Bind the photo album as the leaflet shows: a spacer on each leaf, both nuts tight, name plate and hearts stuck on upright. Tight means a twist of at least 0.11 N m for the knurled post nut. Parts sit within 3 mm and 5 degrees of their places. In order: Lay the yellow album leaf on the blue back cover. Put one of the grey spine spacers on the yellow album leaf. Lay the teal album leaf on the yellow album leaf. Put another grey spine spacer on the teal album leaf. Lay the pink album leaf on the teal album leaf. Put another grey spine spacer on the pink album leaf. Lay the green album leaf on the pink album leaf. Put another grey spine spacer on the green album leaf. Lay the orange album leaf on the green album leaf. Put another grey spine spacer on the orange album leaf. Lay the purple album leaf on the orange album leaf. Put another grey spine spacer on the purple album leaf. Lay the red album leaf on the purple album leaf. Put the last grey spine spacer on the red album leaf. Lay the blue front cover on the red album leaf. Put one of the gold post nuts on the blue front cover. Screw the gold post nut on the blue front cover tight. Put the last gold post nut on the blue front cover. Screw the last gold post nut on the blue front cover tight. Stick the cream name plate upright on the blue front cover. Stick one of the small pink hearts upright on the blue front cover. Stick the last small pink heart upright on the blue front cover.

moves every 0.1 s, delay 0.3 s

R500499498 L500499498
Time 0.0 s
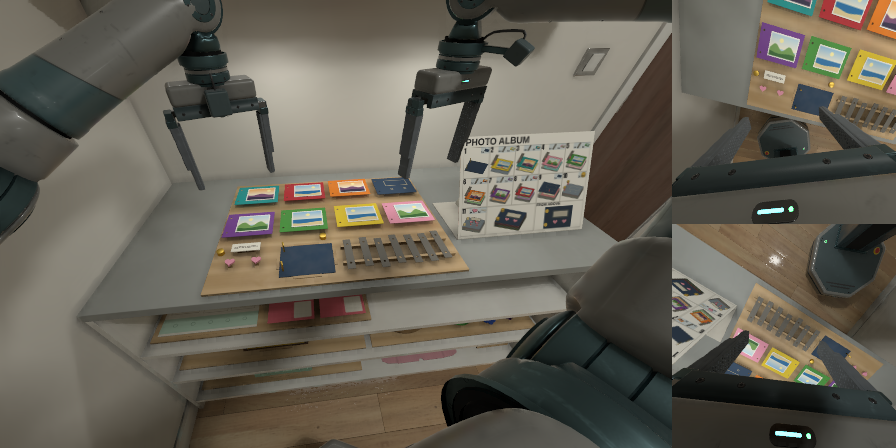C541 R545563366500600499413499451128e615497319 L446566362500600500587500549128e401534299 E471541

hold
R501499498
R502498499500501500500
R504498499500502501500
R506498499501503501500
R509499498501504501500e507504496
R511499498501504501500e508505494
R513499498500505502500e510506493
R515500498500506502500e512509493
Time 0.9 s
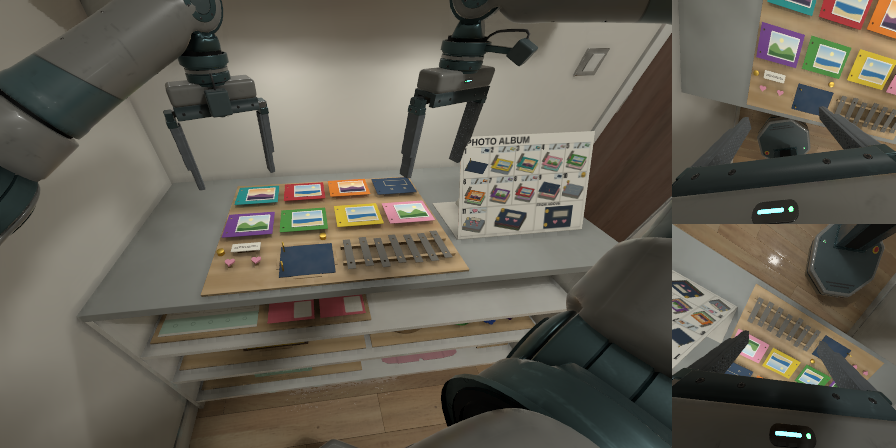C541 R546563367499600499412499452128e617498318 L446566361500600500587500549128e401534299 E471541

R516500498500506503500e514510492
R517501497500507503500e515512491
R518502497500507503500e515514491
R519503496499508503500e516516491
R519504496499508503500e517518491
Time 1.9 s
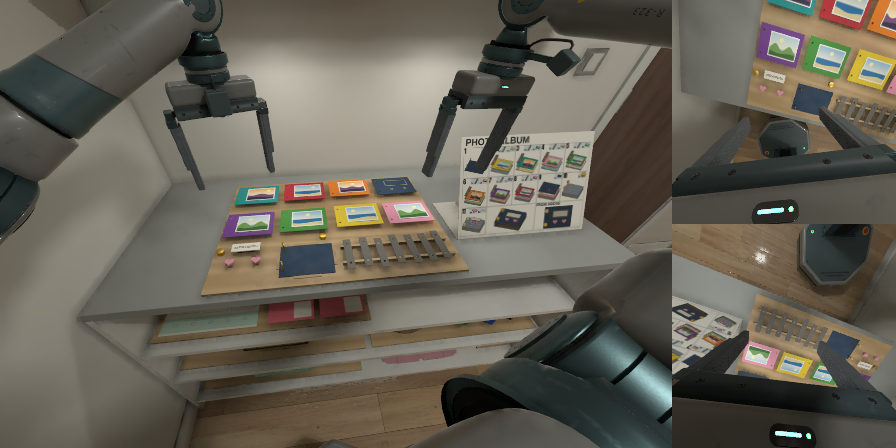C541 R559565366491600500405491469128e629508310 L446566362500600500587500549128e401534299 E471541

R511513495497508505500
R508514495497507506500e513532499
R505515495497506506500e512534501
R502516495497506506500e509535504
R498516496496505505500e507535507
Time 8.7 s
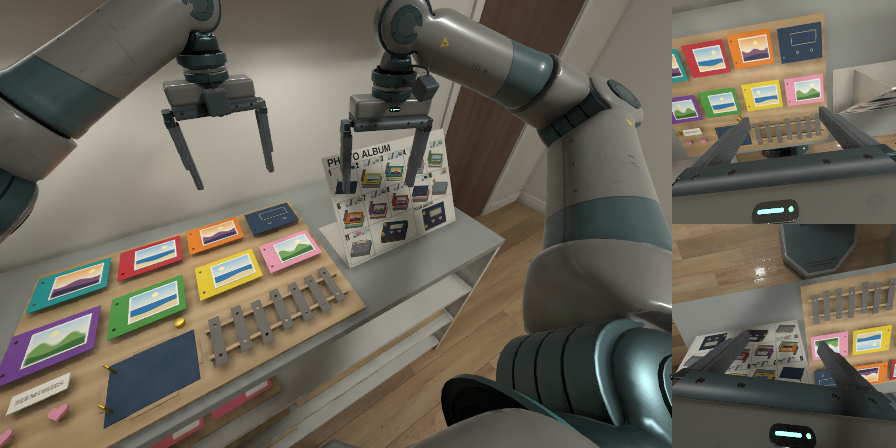C541 R519572362499600500402499480128e598534353 L446566361500600500587500549128e401534299 E471541

hold
hold
hold
hold
E502500
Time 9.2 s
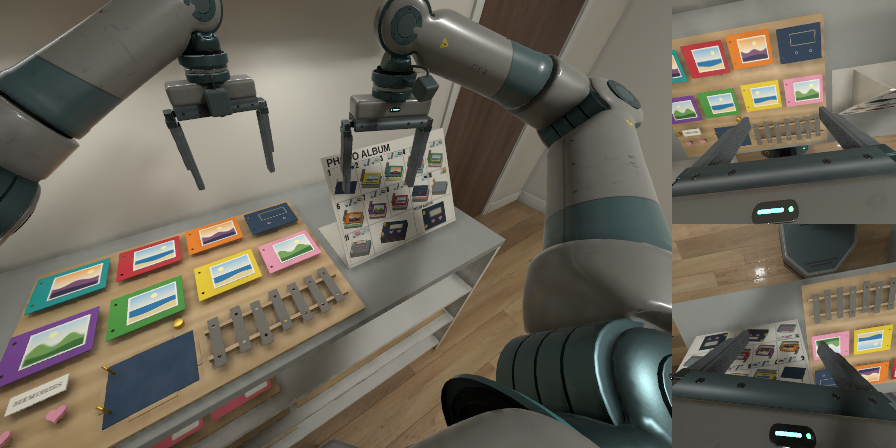C541 R519572362499600499402499480128e598534353 L446566361500600500587500549128e401534299 E471541

E519503
E548508
E582514
E606518
E614519
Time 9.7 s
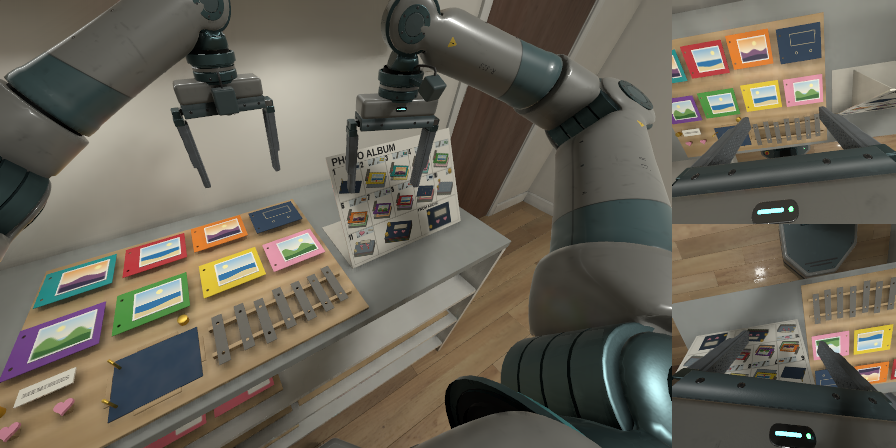C541 R521572361499600499402499482128e600534351 L449566362500600500588500548128e402534301 E472541

E601517
E571512
hold
hold
hold
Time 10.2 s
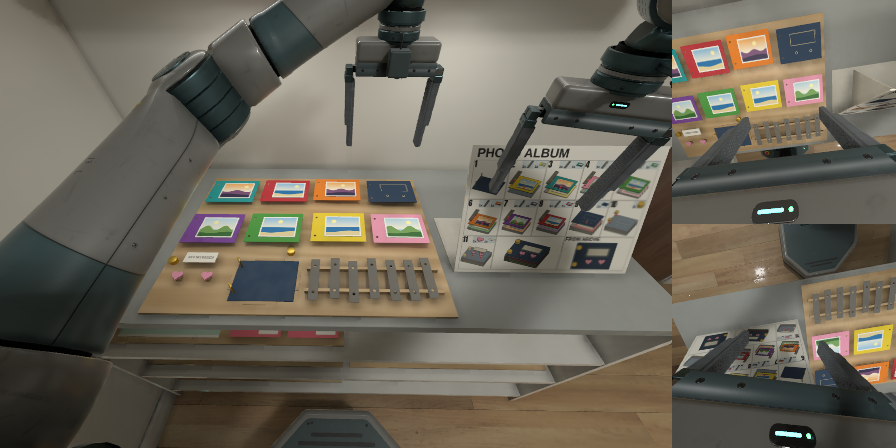C546 R583570333499600500405499532128e647533285 L521564369500600500600500499128e450533339 E501546

hold
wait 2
R498500499500501500500 L498500499500501500500
R498508500500506500500 L498508499500507500500e497501501
R495518501500512500500 L497519500500513500500e490502502
R484530507500517500500 L491535503500518500500e480503505
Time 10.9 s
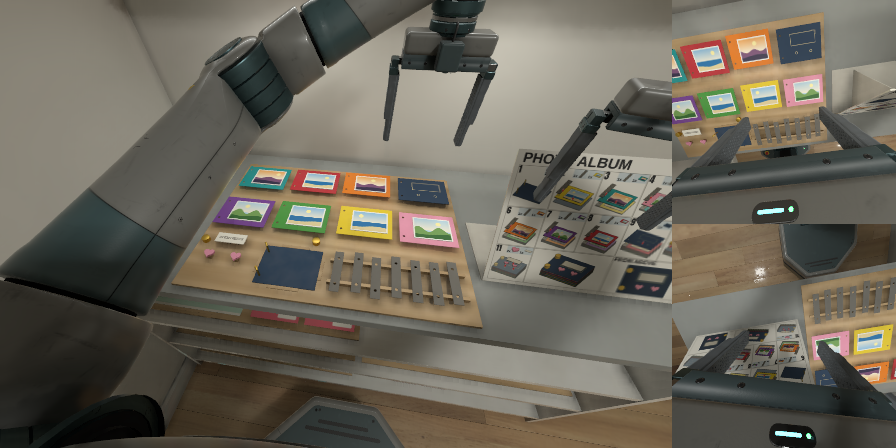C547 R596570321499600500410499545128e653532265 L539564365500600500599500485128e465532344 E509547

R471538514500520500500 L482547507500520500500e469502507
R456538523500520500500 L466549516500521500500e455499508
R444535529500520500500 L450543523500522499500e445505509
R437531532500520500500 L438534529499522499500e441512508
R434529534501520500500 L432528531499522499500e443517507
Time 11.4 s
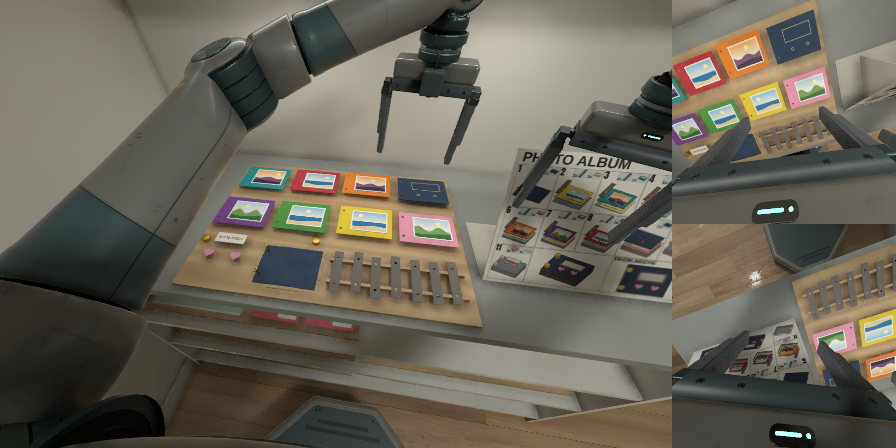C547 R590580324499600500421499561128e652534268 L536575367499600500594501466128e459532346 E509547

R433528534501520500500 L431525532499521500500
R433527534501521500500 L431524532500521500500
R433527534501521500500 L430524532500521500500
R433527535501520501500e446507553 L429524533500521500500
R433527535501520501500 L429523533500521500500
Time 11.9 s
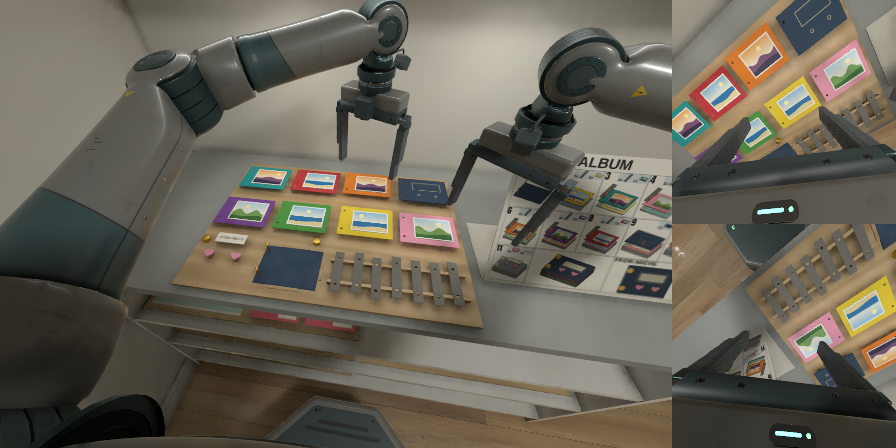C547 R567593337500600499441500580128e640535289 L512589379500600499579499439128e436536348 E509547

R433527535501520501500 L430523533501522501500e455515492
R433528535501520500500 L430523533501522501500e460512492
R433528535501520500500 L430523534501522501500
R434528535501520500500 L430523534500521500500
R435527535501521500500 L430523533500521500500
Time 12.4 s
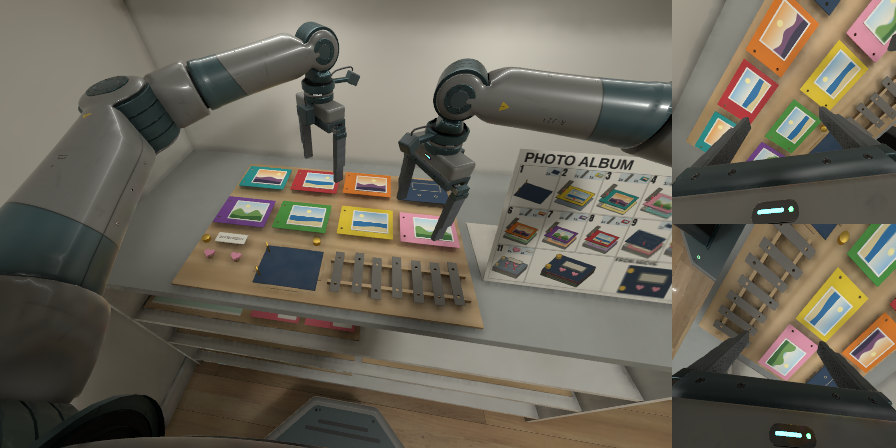C547 R540604351500600499466501594128e618537310 L485599392500600499558499418128e416544347 E509547

R437526534501521500500 L431523533501521500500
R441524531501521501500 L431523533501522500500
R452519525501520501500 L431523533501522500500e484510494
R465515519502519500500 L431523533501522501500
R480508512502514500500 L434522531501521501500
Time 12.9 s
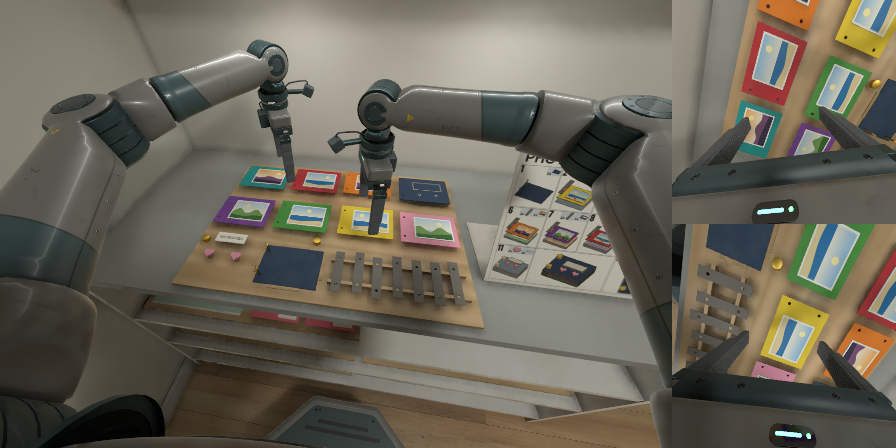C547 R517614364501600499491501600128e592543325 L460607405500600499534499406128e402549343 E509547

L439521528501521501500
L450516523501521501500
L463511518501521501500
L478506510501515501500
hold
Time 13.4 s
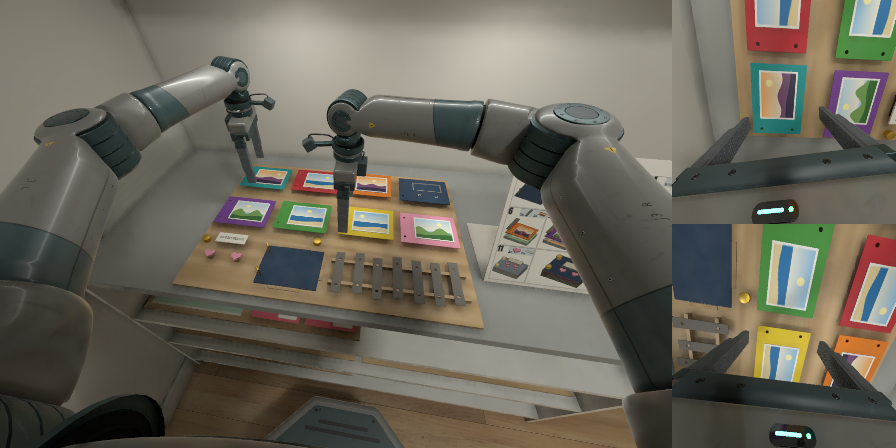C547 R503621371501600500514500599128e577547329 L430618419501600499501499400128e397554341 E509547

L497500501
L499499499501501500500
R500499499
hold
L501498499
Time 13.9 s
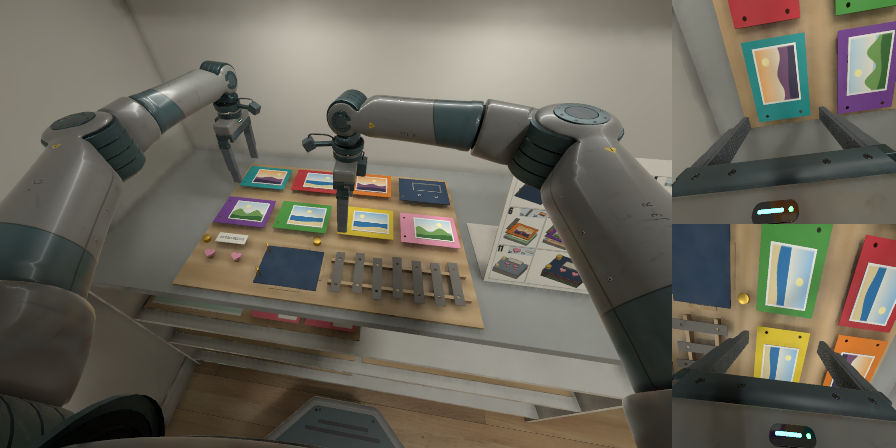C547 R503621371500600500515500599128e577547329 L423621423500600499485499401128e398555341 E509547

hold
R502499499
R503499499
hold
hold
hold
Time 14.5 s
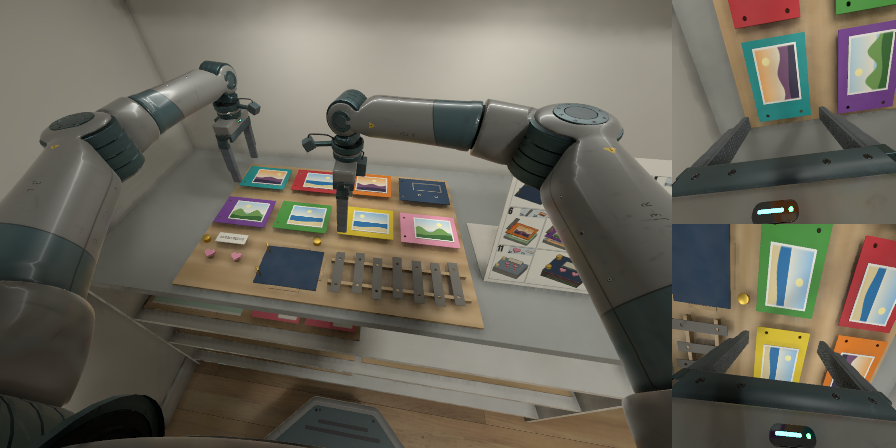C547 R503621371500600500515500599128e577547330 L423621423500600500485500401128e397555341 E509547

R500507497
R499515496
R499520496
R500519498
R500514499
R501508499
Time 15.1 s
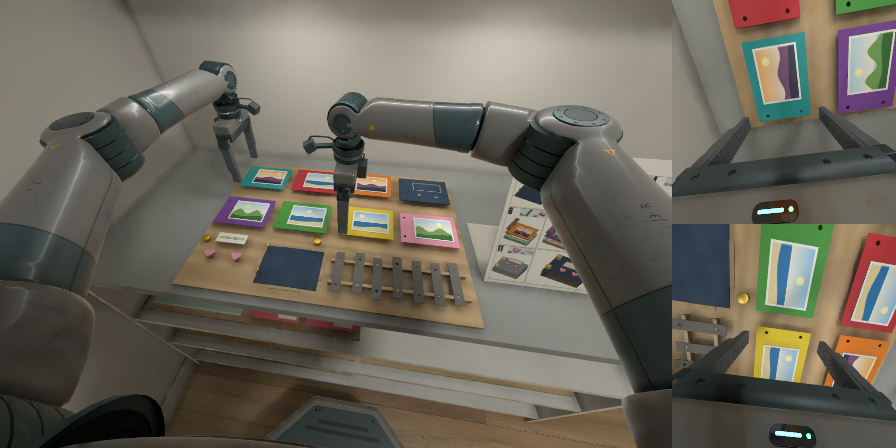C547 R503623371500600500515500599128e577548330 L423621423500600500485500401128e397555341 E509547

hold
hold
R501500499500500500476
hold
hold
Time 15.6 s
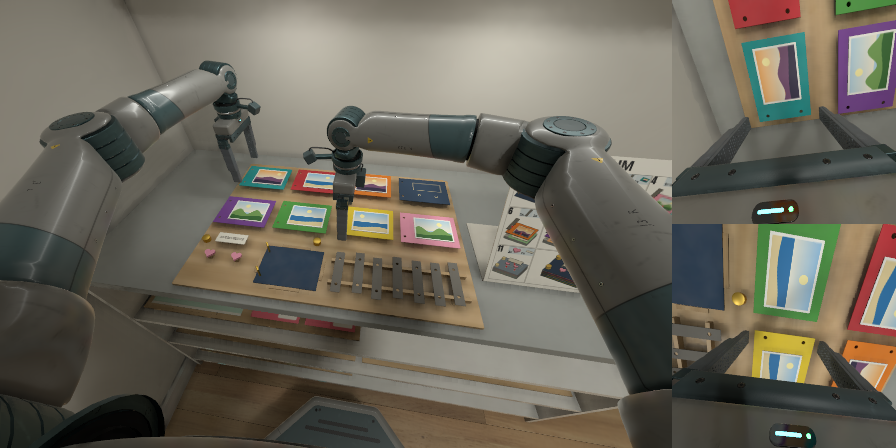C547 R503628371500600500515500599128e577552330 L423621423500600500485500401128e397555341 E509547

hold
hold
R501499498500500501493
R501499498500500501504
hold
hold
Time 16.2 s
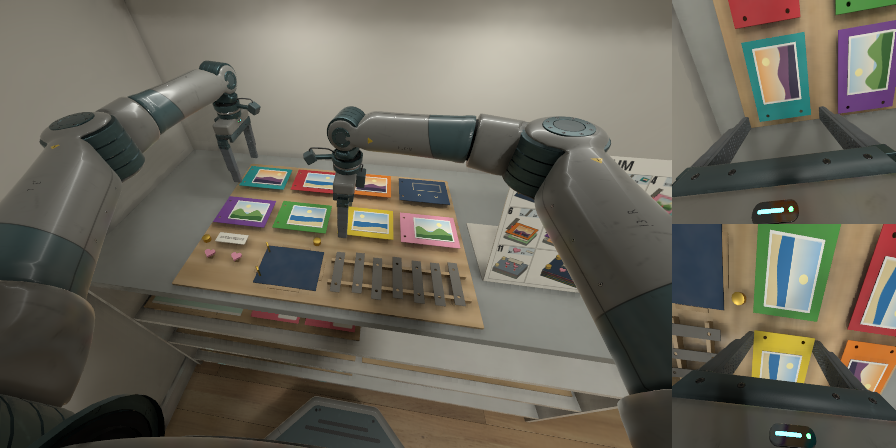C547 R503628371501600500515500599109e577552330 L423621423500600500485500401128e397555341 E509547

hold
R500500499500500500500
hold
hold
hold
R499489498
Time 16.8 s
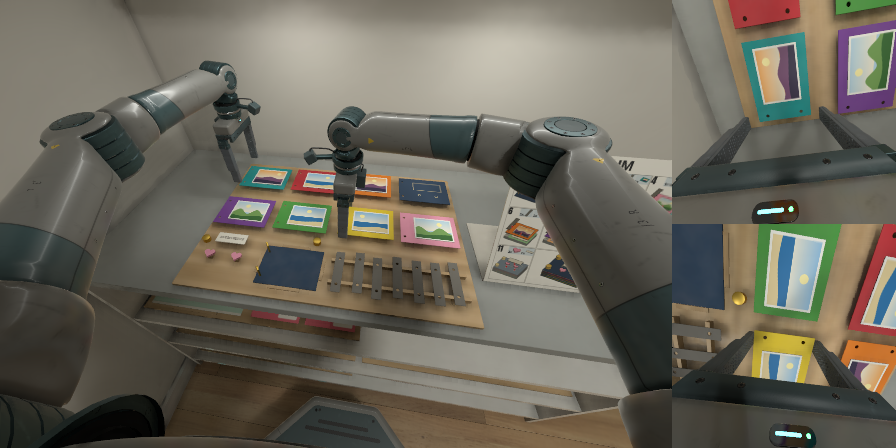C547 R503628371500600500515500599109e577552330 L423621423500600500485500401128e397555341 E509547

R496479495
R481471485
R465471472
R448477460
R439483452
R434490448e451490503
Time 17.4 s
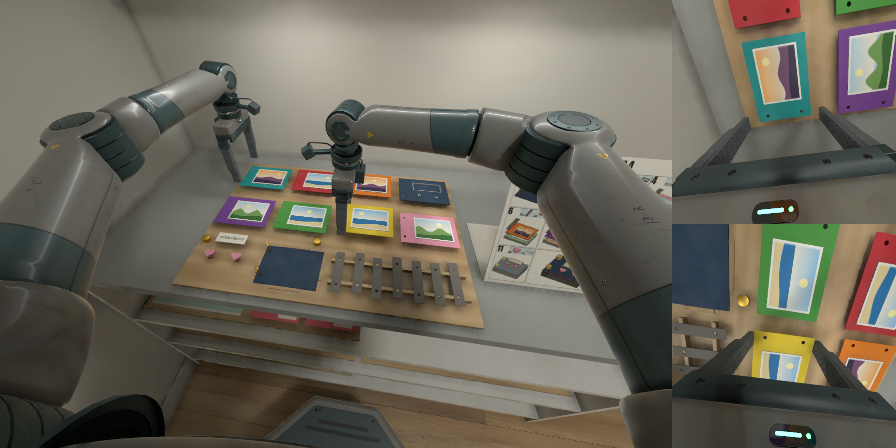C547 R501624369500600500515500599109e576549330 L423621423500600500485500401128e397555341 E509547

R433493447e445494502
R434494448e443496500
R437495450e444499498
R448496458e452500497
R461497468e464498496
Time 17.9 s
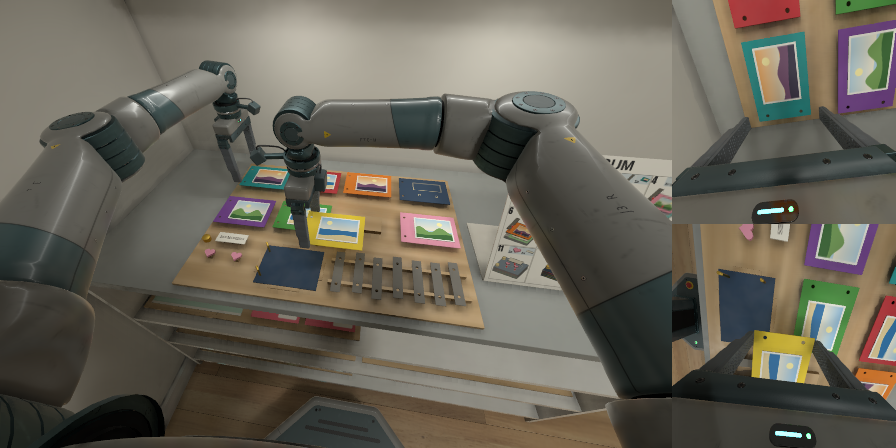C547 R480617354501600500515500599109e560544331 L423621423500600500485500401128e397555341 E509547

R477498481e479499497
Re490500498
R497498496
hold
hold
